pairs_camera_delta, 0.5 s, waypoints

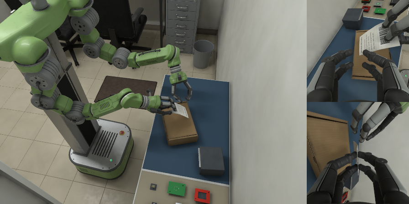R 98 29 1131, 88 18 45, 46 -61 -65, 0, tips 19 -6 145, 18 5 146, -18 6 146, -18 -5 146. L 164 -17 1193, 28 95 14, -96 28 5, 22, tips 18 19 147, 18 -19 147, -18 -19 147, -18 19 146. Base. Camera 1091, -5 -62 -79

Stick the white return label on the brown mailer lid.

R: position x=+2 y=+30 z=+36 rotation rx=+0.0 ry=+0.1 rz=-0.1 thumb thumb_x=+0 thumb_y=+7 thumb_z=-3 index index_x=+0 index_y=-16 index_z=-8 middle middle_x=+0 middle_y=-18 middle_z=-9 ring ring_x=+0 ring_y=+14 ring_z=-7 | L: position x=+1 y=+12 z=-1 rotation rx=+0.0 ry=+0.2 rz=-0.1 grip=+1 thumb thumb_x=+0 thumb_y=+0 thumb_z=+0 index index_x=+0 index_y=+0 index_z=+0 middle middle_x=+0 middle_y=+0 middle_z=+0 ring ring_x=+0 ring_y=+0 ring_z=+0
